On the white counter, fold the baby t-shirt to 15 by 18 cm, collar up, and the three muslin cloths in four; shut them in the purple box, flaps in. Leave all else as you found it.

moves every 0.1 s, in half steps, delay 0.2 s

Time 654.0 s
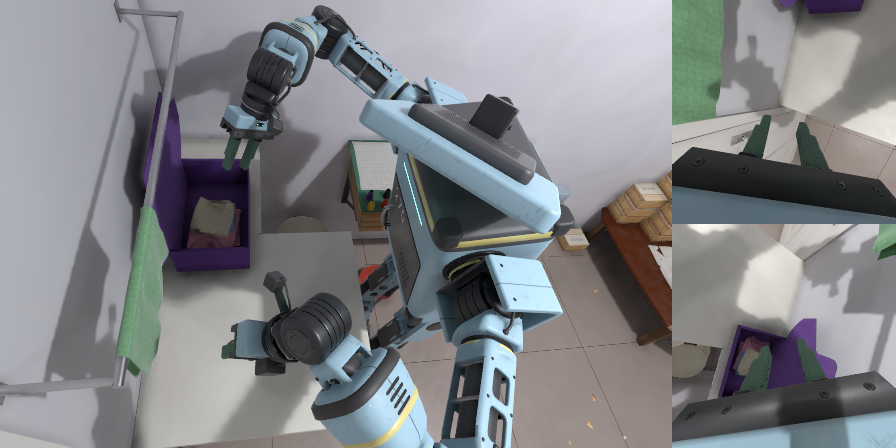C556 R466672390467585458432448448037e508645483 L480675294447585508585552510037e561659242

R499438447489520504500 L487436490501500507500e494474508
R495436446491522505500 L486434487499500508500
R491436444491522505500 L482432486499500508500
R489438445491520505500 L480436487499500506500
R485440448491520505500e506456441 L477436488499500506500
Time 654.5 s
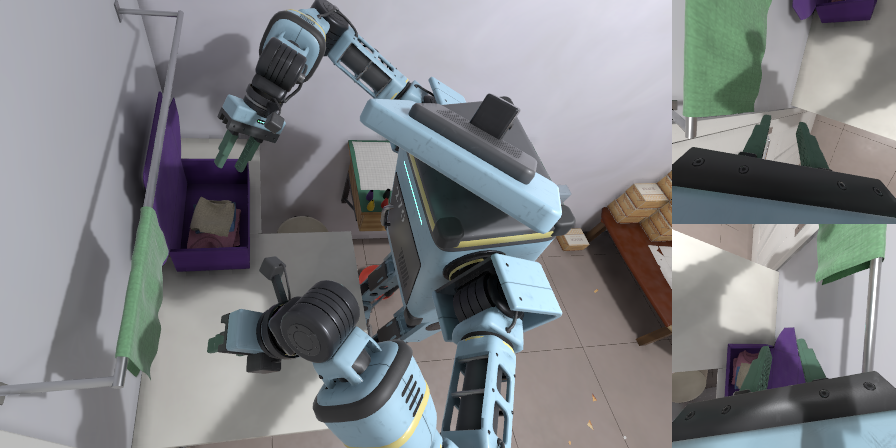C556 R465656375456579458426441467037e507635470 L476658291442581508581558509037e559653245

R485442450492520503500 L477436488499500506500
R484446452492518503500 L477442488499500506500
R482448451491516505500 L477444488499500506500
R480458455494514504500 L476456490499500506500
R479466458495512502500 L473464491e489480515
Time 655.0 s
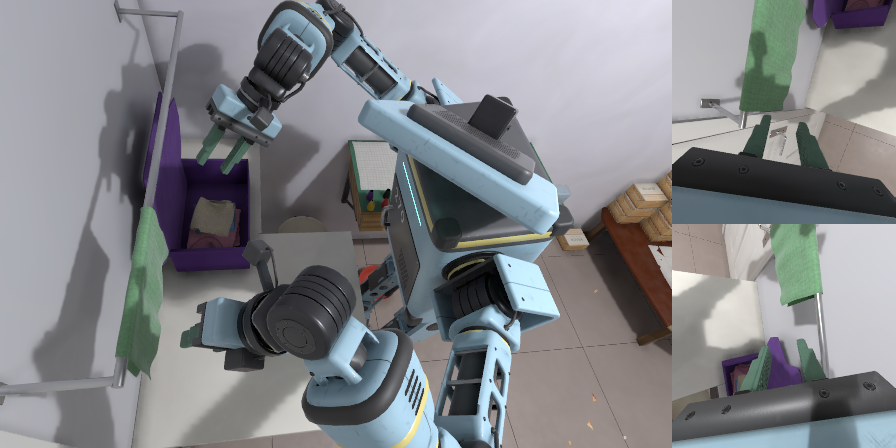C556 R461641362446575461424437484037e509625453 L470641287438578508578562509037e554647249

R479476463497508503500 L475476492500500504500
R478486464497504503500 L476484494
R477496468 L475494493
R476500470 L474500495
R475502472 L473504497
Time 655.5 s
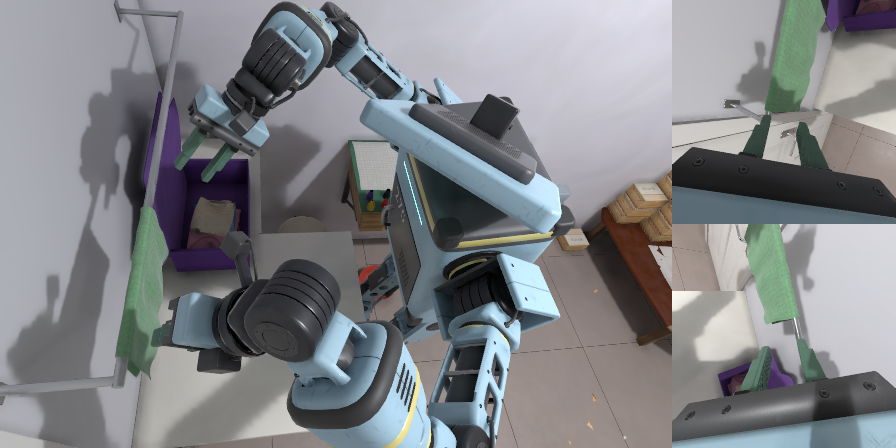C556 R456635351443573462424436491037e510623440 L463635285435576508576564509037e550644253

R474506474497498501500 L474506495
R474508476 L472510494
R470514478497498501500 L471514496
R467520479498498499500 L471520496
R468522484498498499500 L473522497
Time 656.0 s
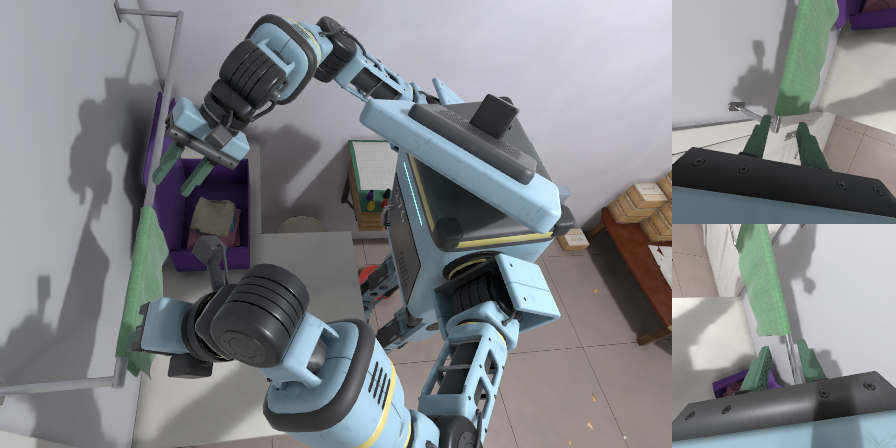C556 R449637344443572460424436491037e509626431 L456637284435576508576564509037e546644255

R481516488 L481516498
hold
hold
hold
hold
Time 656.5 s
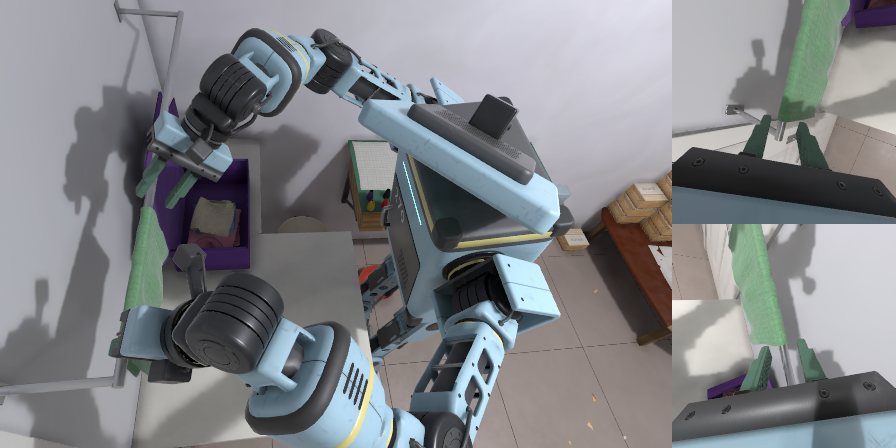C556 R444640342444572459424436491037e507629428 L452640284435576508576564509037e545645256

hold
R498500499
R497500501 L500500500
hold
hold
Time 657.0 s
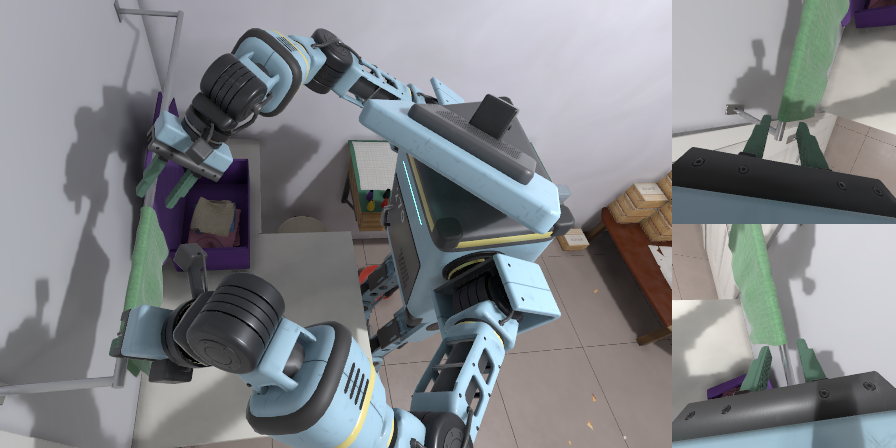C556 R444640342444572459424436491037e507629428 L452640284435576508576564509037e545645256

hold
R496510494 L492508503
R494518489 L487516505
R492522488 L484520506
R491518490 L484518506
R491518490 L486514507
R491520490 L487514505
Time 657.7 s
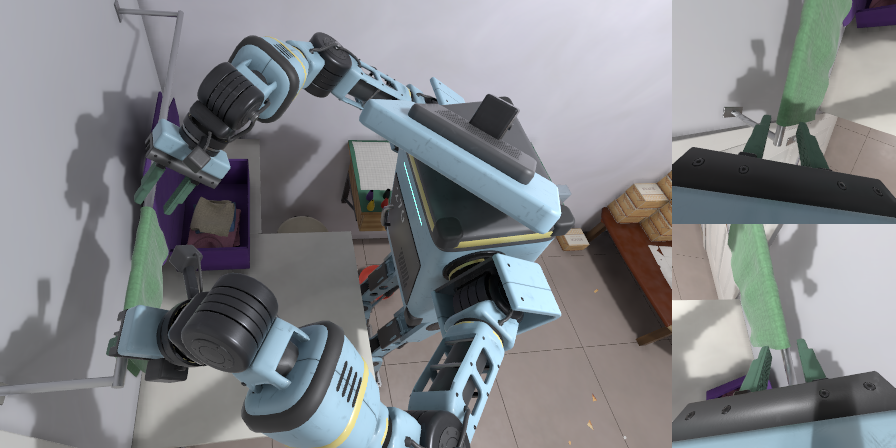C556 R443644340444572459424436491037e507631426 L449644285435576508576564509037e543646257

R490520489 L488514503
R488520488 L488516502
R488518488 L488516502
R487520490 L487516501
R485520489 L487514501
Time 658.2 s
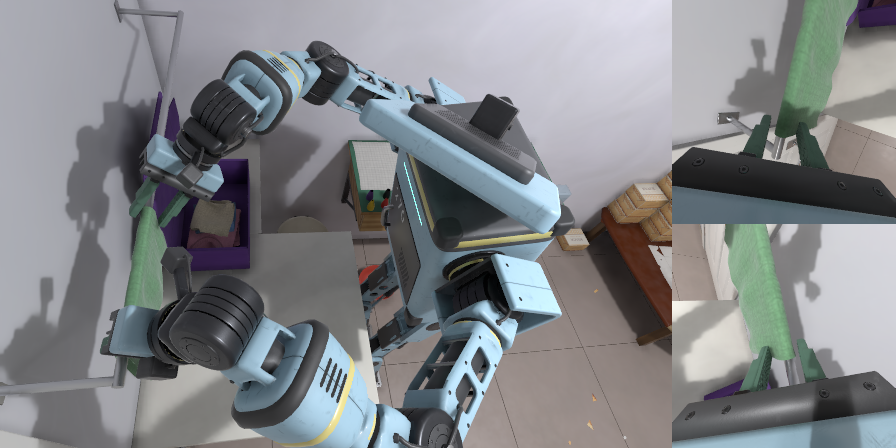C556 R440649337444572459424436491037e506634423 L446647286435576508576564509037e541648257

R485518489 L488514502
R489516491 L488514502
R491516492 L488514502
R492514494 L490510502
R494510498 L493508501
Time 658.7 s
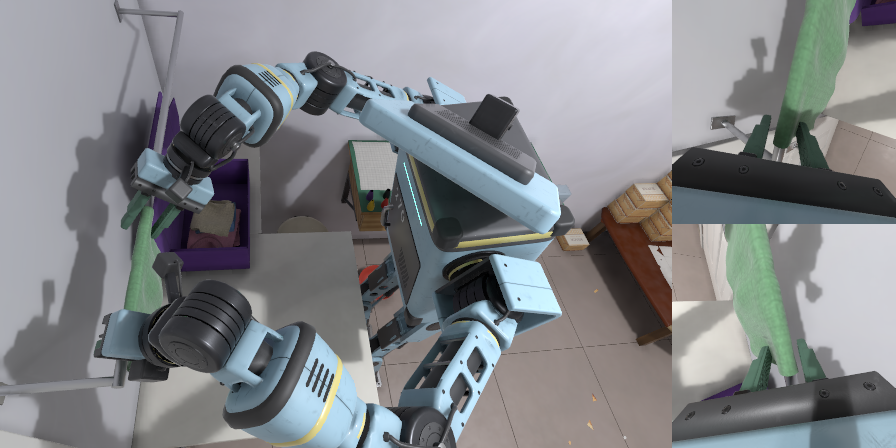C556 R436654334444572459424436491037e505637419 L442651286435576508576564509037e540650258

R498506499 L496506500
R503506499
R504504500 L498502499
R506502501500500500497 L500502500500500500497
R506500502500500500509 L500500500
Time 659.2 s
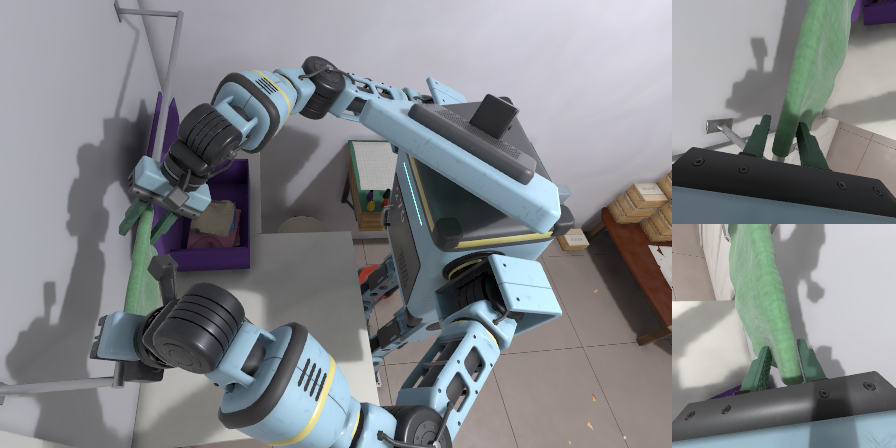C556 R436656333444572459424436491037e505638419 L441653286435576508576564509037e539650258

R506502501
R509500499
R509498499 L502498501500500500497
R509496499
R509496499499500502495
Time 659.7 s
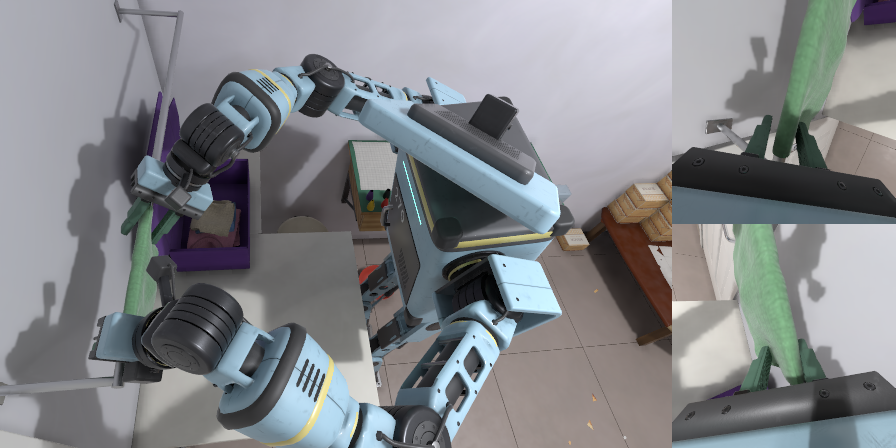C556 R436656334444572459424436491037e505638420 L441653286435576508576564509031e539650258

R507494499
R503496497500500500493 L502500501500500500497
R502498496
R502498496500500500497
R497496497
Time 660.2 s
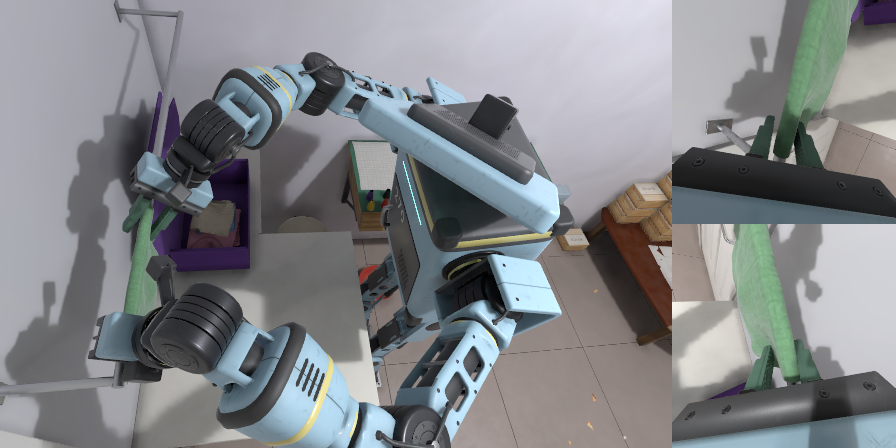C556 R436654334444572459424436492029e505637420 L441653286435576508576564509028e539650258

R494496498
R494496499
hold
hold
hold
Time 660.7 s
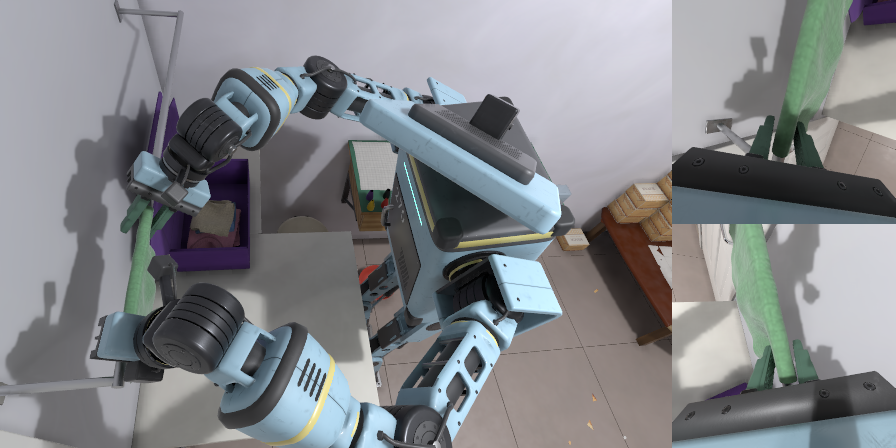C556 R435653334444572459424436491026e506638418 L441653286435576508576564509028e539650258

hold
hold
R502498501
L502500501
hold
hold
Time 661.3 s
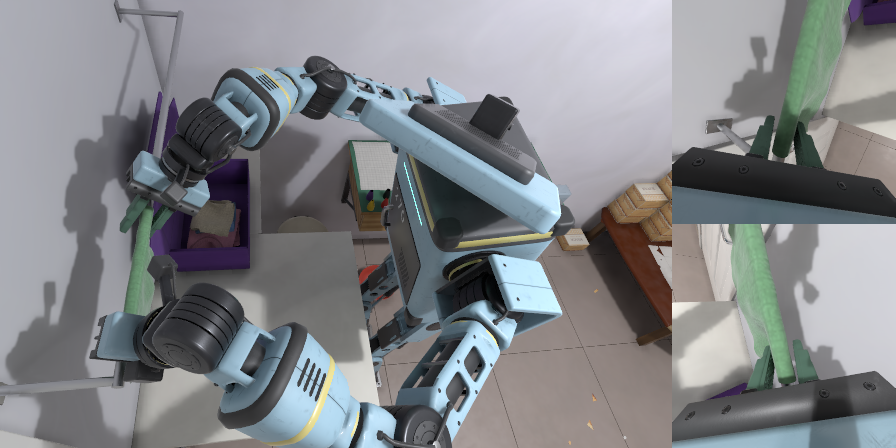C556 R435653334444572459424436492026e506637418 L441653286435576508576564509028e539650258

hold
hold
R500500500500500500497 L500500500500500500497
hold
R500500500500500500497 L500500500500500500497
L500500500500500500497
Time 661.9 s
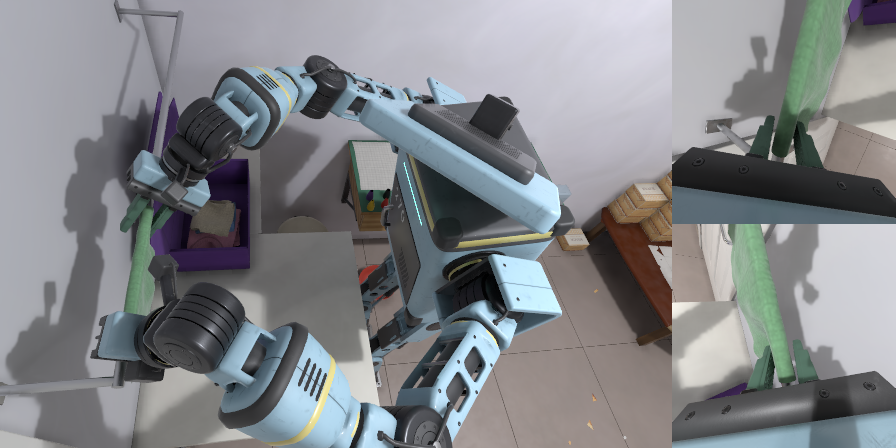C556 R435653334444572459424436492023e506637418 L441653287435576508576564509025e539650258

R500500500500500500497
L500500500500500500497
R500500500500500500497
L500502500500500500497
R500502500500500500497
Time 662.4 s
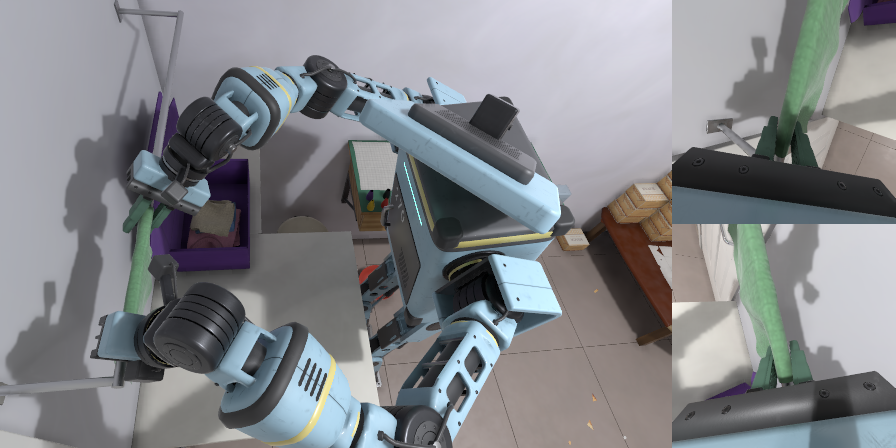C556 R435653334444572459424436492017e506637418 L441653287435576508576564509019e539650258

L502502501500500500497
hold
hold
hold
hold
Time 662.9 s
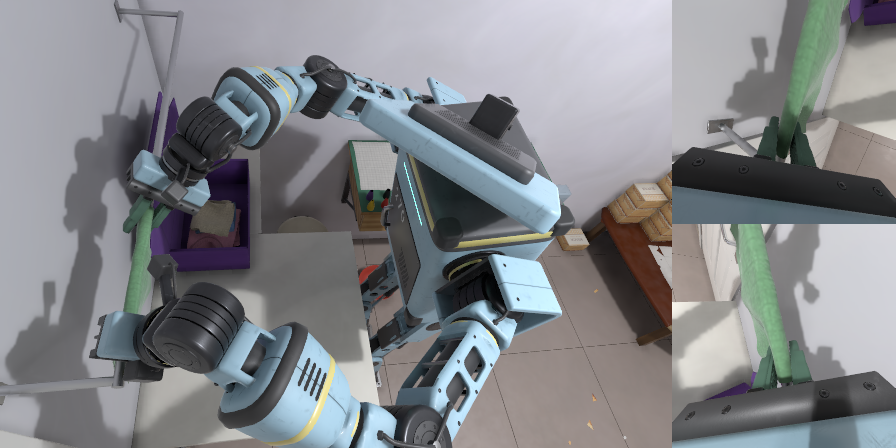C556 R435653334444572459424436491017e506637418 L441653287435576508576564509016e539650258

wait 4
R502498501 L504500500
R503496499 L504498500
R504494500 L506496501
R506492501 L508494501
R506492501 L511492500
R508492501 L511492500500500500500
R508492501500500500497 L511492500
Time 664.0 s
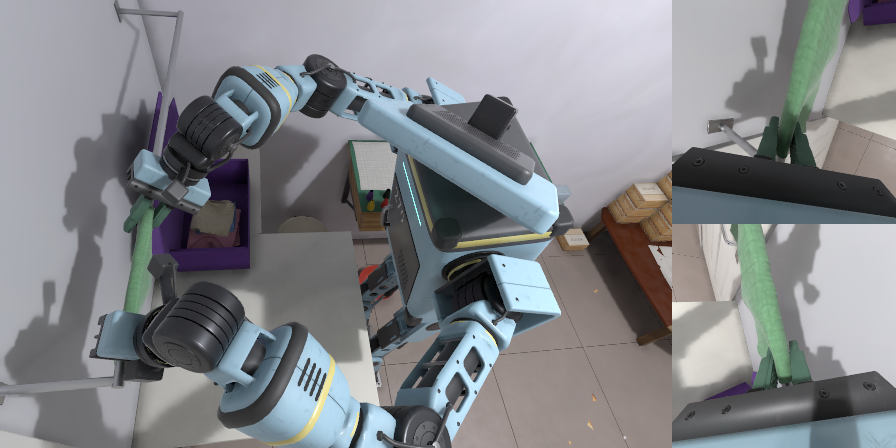C556 R436652334444572459424436491016e506637418 L441652287435576508576564509016e539650258

R508492501 L510492502
R508492501 L510492502
R508490501 L510492502
R508490501 L510492502
R508492501 L510492502
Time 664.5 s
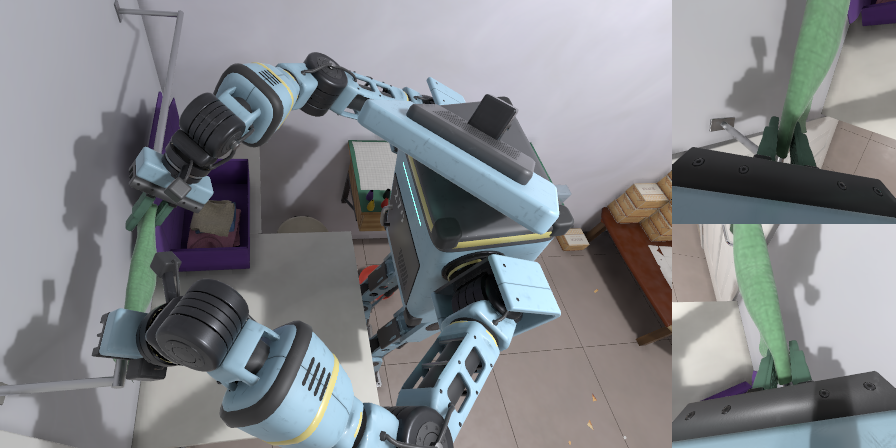C556 R437651334444572459424436491016e506636419 L443651287435576508576564509016e540649258

R508492501 L511492500
R506492501 L511492500
R506492501 L510492502
R508492501 L510492502
R507492503 L508494501
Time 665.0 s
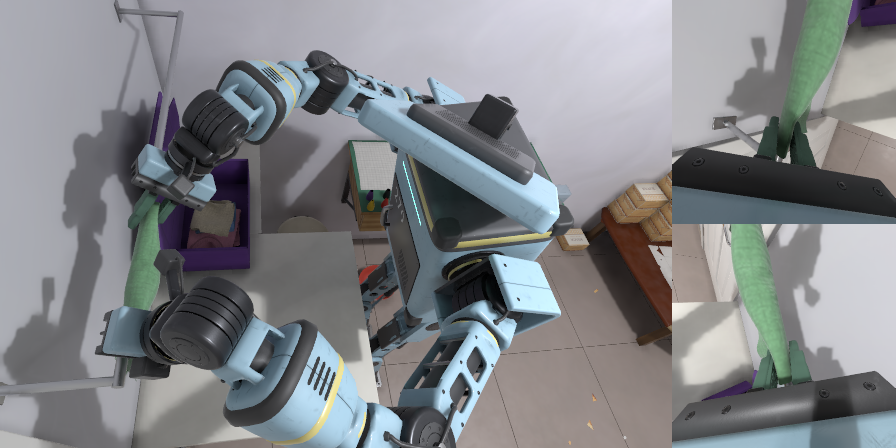C556 R438650334444572459424436491016e507635419 L444649287435576508576564509016e540649258

R506492502 L508494501
R506492502 L510492502
R508492501 L511490500
R508490501 L511490500
R506492501 L510492502
